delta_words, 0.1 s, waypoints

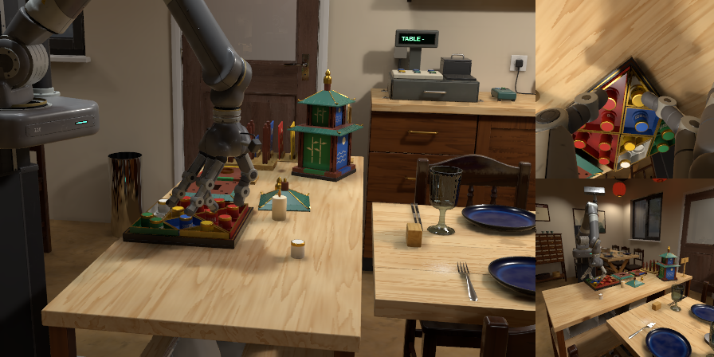R -85 413 1391, -1 100 0, -76 0 -65, 45, tips 0 -35 176, 30 116 164, 0 33 178, -30 122 160. Base. Camera 515, 0 25 97, 100 -2 0

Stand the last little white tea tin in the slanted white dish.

R right 69 near 34 cw 7 close 1t500500500i500507493m500500500r500502498 B500500500
